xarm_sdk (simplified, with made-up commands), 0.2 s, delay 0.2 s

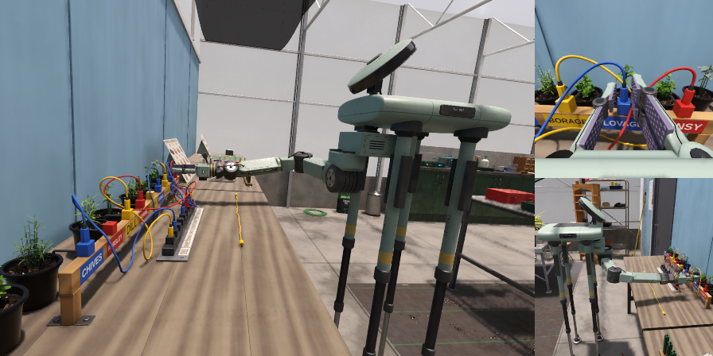R 892 -316 977, 100 5 -4, 5 -100 1, 22. Base. Camera 654 966 1174, -14 -98 -16, -99 13 8
arm.set_servo_cartesian([892.1, -316.4, 977.4, 157.7, -87.7, 25.1])
arm.set_gripper_position(158)
base.move(0.0, 0.0, 0.0)

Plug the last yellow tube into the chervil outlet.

arm.set_servo_cartesian([857.6, -330.3, 1031.4, 177.2, -77.0, 11.0])
arm.set_gripper_position(137)
base.move(-0.1, 0.0, 0.0)
